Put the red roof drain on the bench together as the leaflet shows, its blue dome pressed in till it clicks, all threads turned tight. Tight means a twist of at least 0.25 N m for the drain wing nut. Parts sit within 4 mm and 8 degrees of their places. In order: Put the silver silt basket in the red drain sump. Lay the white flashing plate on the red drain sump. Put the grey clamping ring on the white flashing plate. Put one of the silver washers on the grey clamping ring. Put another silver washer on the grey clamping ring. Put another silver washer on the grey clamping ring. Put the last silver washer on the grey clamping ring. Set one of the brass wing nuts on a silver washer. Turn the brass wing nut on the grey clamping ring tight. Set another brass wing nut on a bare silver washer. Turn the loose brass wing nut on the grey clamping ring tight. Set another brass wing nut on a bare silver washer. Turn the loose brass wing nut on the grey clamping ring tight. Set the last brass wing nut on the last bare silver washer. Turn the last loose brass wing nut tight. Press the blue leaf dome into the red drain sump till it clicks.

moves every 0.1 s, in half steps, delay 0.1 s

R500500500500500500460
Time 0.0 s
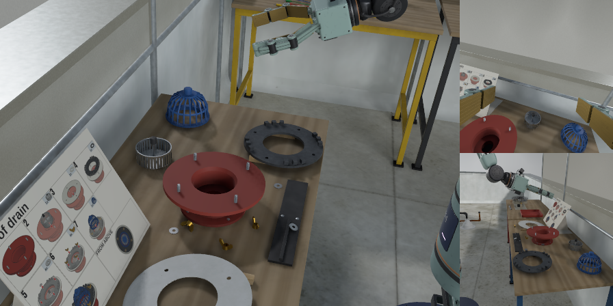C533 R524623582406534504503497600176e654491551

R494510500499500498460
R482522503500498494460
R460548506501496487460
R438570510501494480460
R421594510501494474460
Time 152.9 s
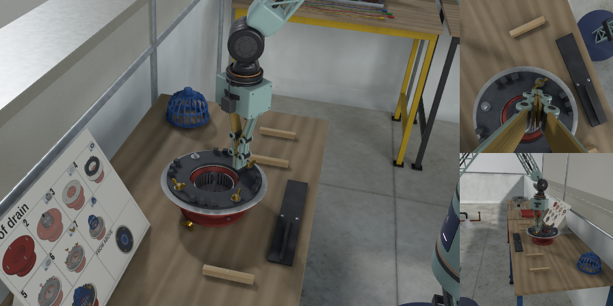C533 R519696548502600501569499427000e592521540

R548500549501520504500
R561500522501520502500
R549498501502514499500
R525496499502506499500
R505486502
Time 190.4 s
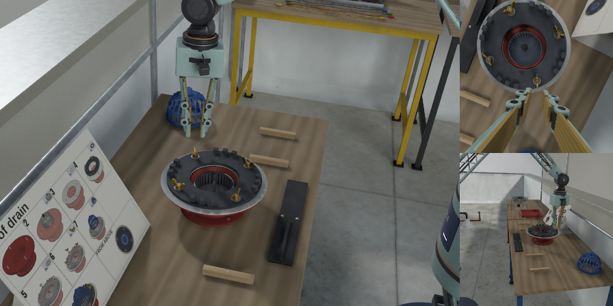C533 R489685570496600495400496500026e584529552

R491502633483574517500
R489504634483574517500
R489502632483574517500
R490502636483576517500
R490504636483576519500
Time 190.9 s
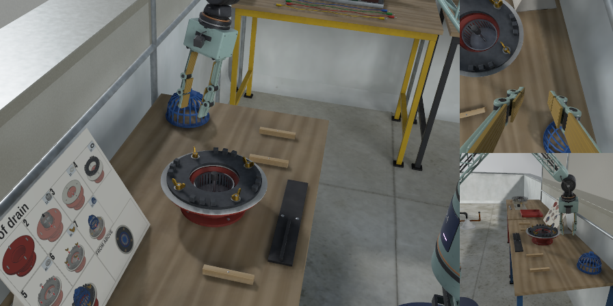C533 R486685604477597487422490562058e590530574

R489504634485574518500
R489504634485576518500
R491504631485574518500
R492504624487572517500
R491504614488566515500
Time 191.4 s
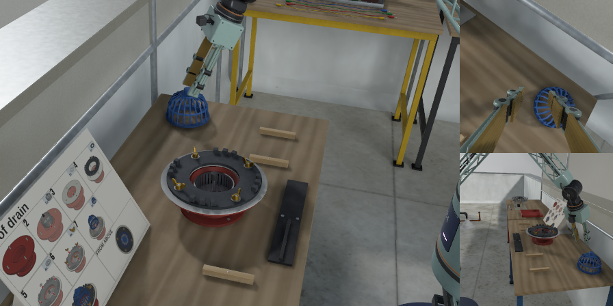C533 R484685637458590494478496597058e595533592

R493504586493550511500
R495504555496532508500
R497502527502516506500
R498502507503506503500
hold
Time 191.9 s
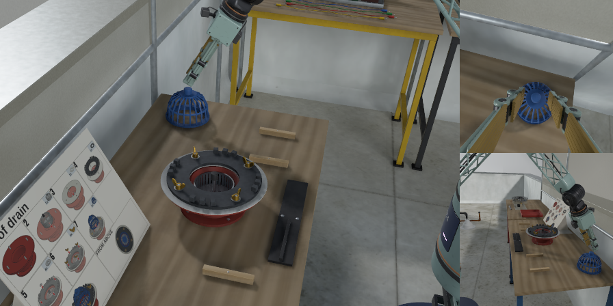C533 R483686654451587503510502600058e597536599

R499500498
R500502500
R494514500
R489528500502500499500
R484542502503498501500
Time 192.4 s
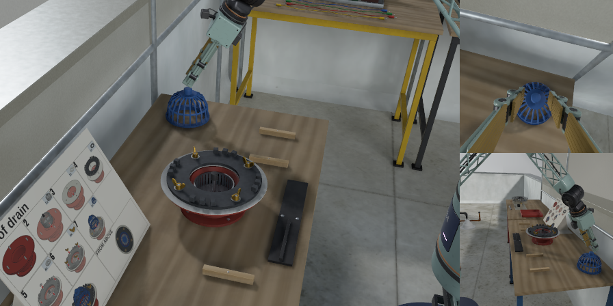C533 R482688653451587504510501600058e597536599

R484544502503498501500
R491536503
R494520500
R500506500
hold
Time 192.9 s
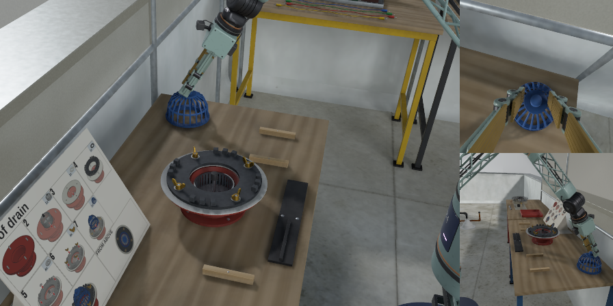C533 R479696654450587504509500600058e592542601

hold
R500498500500500500460
hold
hold
hold
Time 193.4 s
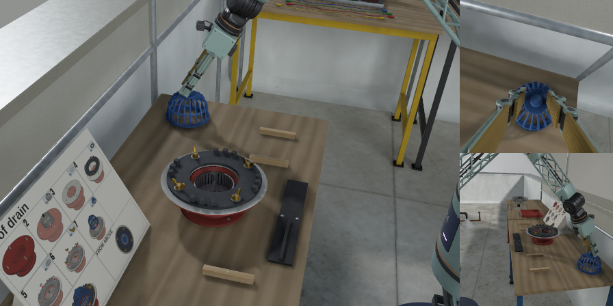C533 R479696654450587504509500600045e592542601

hold
hold
hold
hold
R500492500
R502482493
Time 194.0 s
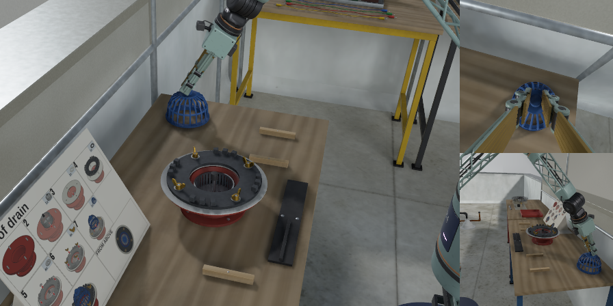C533 R479696654450587504509500600026e592542601

R506466475502498499500
R511454449502494499500
R518444415500490500500
R521444390500486500500
R525444376499484498500
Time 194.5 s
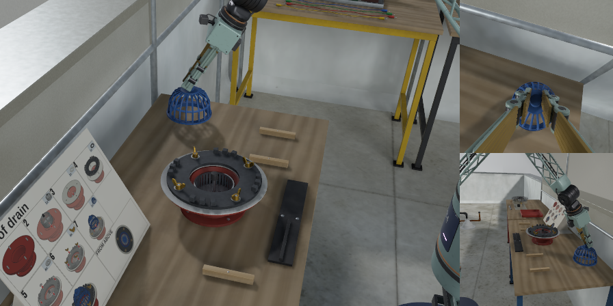C533 R482686641449586503504499600026e596534594

R525446371497482497500
R527446371497482497500
R526446369495482498500
R526446369496482500500
R525448370497482499500
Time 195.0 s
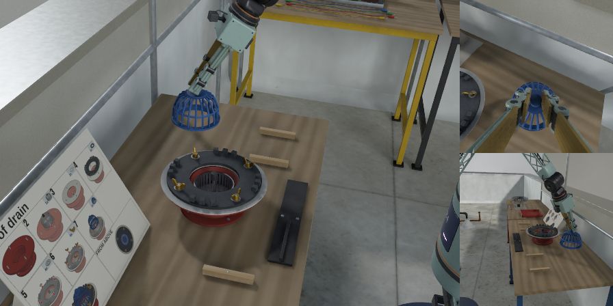C533 R488672609449586497491498600026e606518575

R526456367497482497500
R525466365497482497500
R526480363495482498500
R527490360496482500500
R527496360497482499500
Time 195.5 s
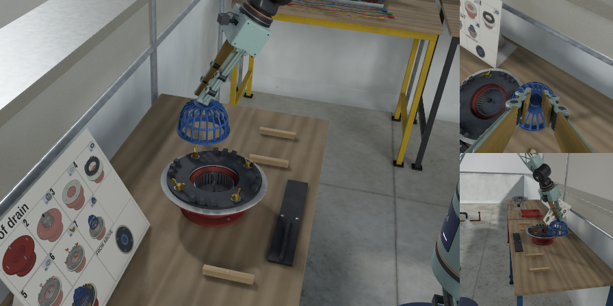C533 R495663575451586490477498597026e615508558

R527498360497480499500
R525500370497482497500
R524504385495484498500
R516506415496488500500
R511506449496490500500
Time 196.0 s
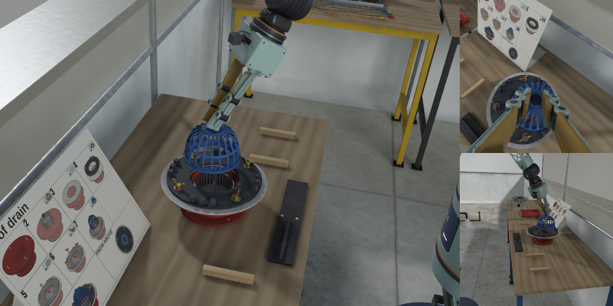C533 R502664543453587484465498594026e620503544

R504502477
hold
hold
hold
R500510500
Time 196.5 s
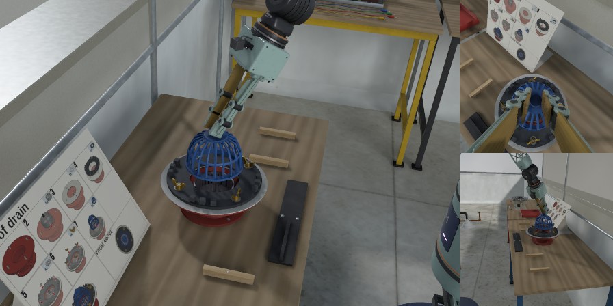C533 R503664538454587481462500592026e619503542

R501522497
R501534497
R503538497
R502536499
R502526499
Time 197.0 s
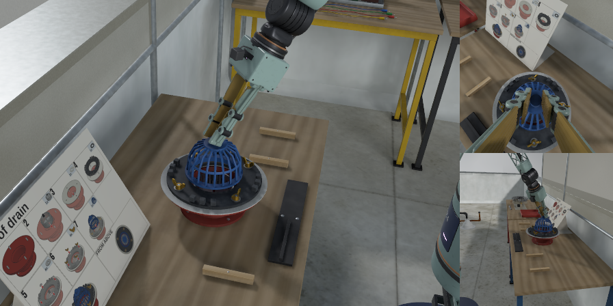C533 R503671538453586481462500592026e615505542

R502520499
R500520500
R498522501
R497528499
R499532498501500497500
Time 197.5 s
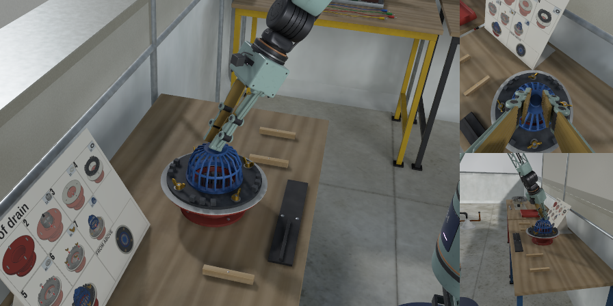C533 R503674538453586481462500592026e612507543

R497534499
hold
hold
R497524499
R497516499
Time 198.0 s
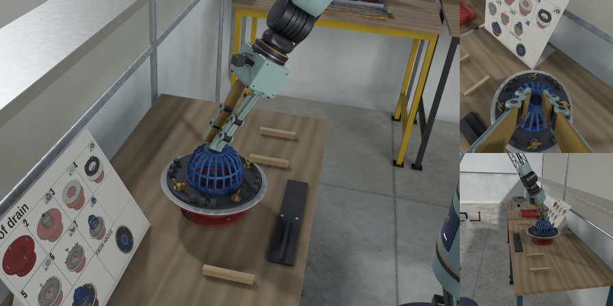C533 R503674538453586480462500592026e612507543

R497506499
R497498499
R499496498
hold
hold
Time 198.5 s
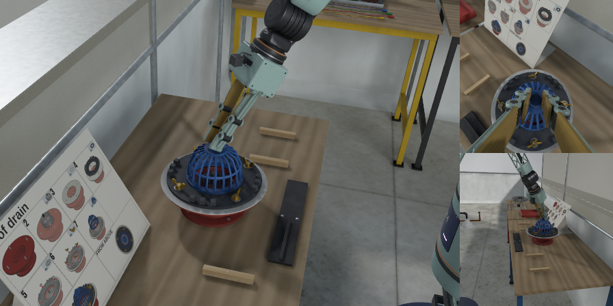C533 R503674538454587481461500592026e612507543

R498496501500502500523
hold
hold
hold
hold
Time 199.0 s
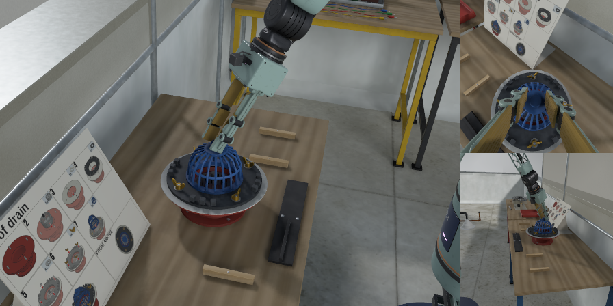C533 R503674538454587481462500593050e613507543

hold
hold
R499494498
R500484500
R502466499
R503454501
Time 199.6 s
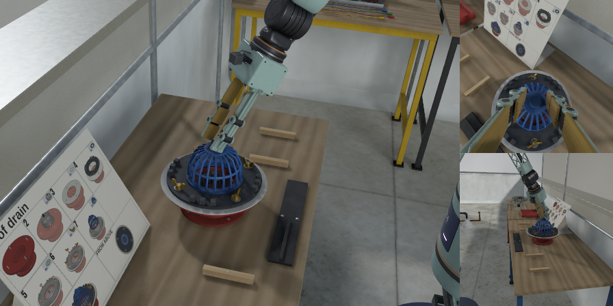C533 R503672538454587481462500593050e614506542

R510444498
R523442498
R548444497
R573452497
R589462497
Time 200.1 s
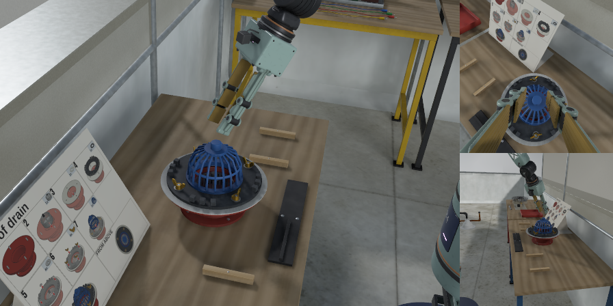C533 R508659538454587482462500593050e627499541

R592470496
R573480497499498498500
R549488499
R522498501
hold
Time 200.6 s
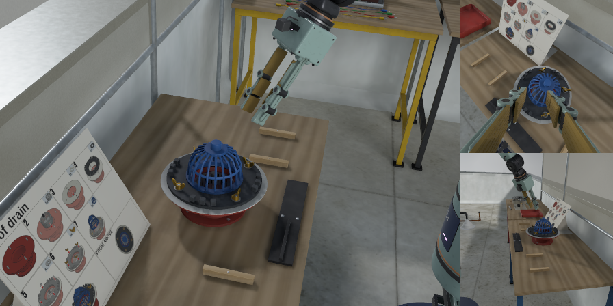C533 R527651537453586481462499593050e646492538

hold
hold
hold
hold
hold
